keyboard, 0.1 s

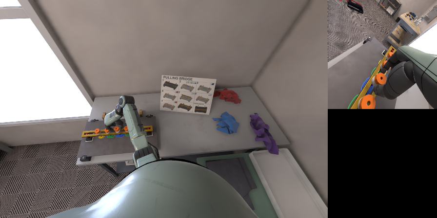R -324 814 453, 0 100 1, -98 0 -21, 23, tips 20 27 148, 20 85 150, 8 52 90, -14 49 80. Base. Head 10 53. Camera 948, 0 80 61, 100 0 0

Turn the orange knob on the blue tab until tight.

> a1 q8
